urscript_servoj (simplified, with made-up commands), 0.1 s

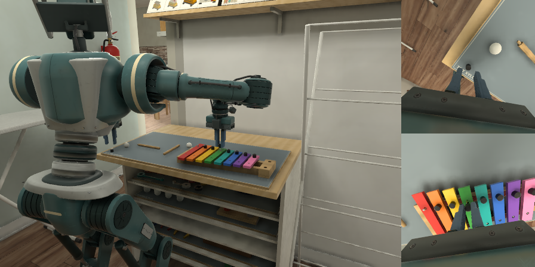R joints 65 78 -77 117 -99 82 50, 367 -359 84, -1 0 -100, -20 -98 0, 14. L joints 64 49 -83 126 -111 90 -90, 340 166 62, 0 0 -100, 25 -97 0, 28. Torso joints 353. Base. Camera -698 -621 460, 91 30 -29, 30 -95 -2
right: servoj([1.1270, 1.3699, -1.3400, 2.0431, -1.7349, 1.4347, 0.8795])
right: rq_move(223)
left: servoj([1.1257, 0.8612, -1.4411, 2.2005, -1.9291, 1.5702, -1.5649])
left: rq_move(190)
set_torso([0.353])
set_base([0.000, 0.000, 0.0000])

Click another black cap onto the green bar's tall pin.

right: servoj([1.1207, 1.3605, -1.3433, 2.0285, -1.7422, 1.4267, 0.8750])
right: rq_move(240)
set_base([0.000, 0.000, 0.0001])
